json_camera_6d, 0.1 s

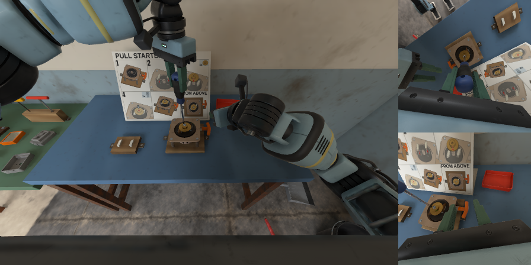R 68 -69 473, -29 -16 94, 93 -28 23, 40. L -62 -141 393, 1 65 76, -74 -51 44, 33. Base. Head 0 50. Camera 473, 0 -64 -76
{"right": {"position": [0.068, -0.069, 0.473], "rotation": [-0.227, -0.945, -0.234, 0.931, -0.281, 0.234], "gripper": 0.040}, "left": {"position": [-0.062, -0.141, 0.393], "rotation": [-0.672, 0.567, -0.477, -0.741, -0.509, 0.438], "gripper": 0.033}, "base": [0.000, 0.000, 0.000], "head": [-0.001, 0.871]}

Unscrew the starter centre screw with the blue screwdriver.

{"right": {"position": [0.068, -0.069, 0.473], "rotation": [-0.227, -0.945, -0.234, 0.931, -0.281, 0.234], "gripper": 0.040}, "left": {"position": [-0.063, -0.143, 0.394], "rotation": [-0.947, 0.250, -0.203, -0.322, -0.724, 0.610], "gripper": 0.024}, "base": [0.000, 0.000, 0.000], "head": [-0.001, 0.870]}
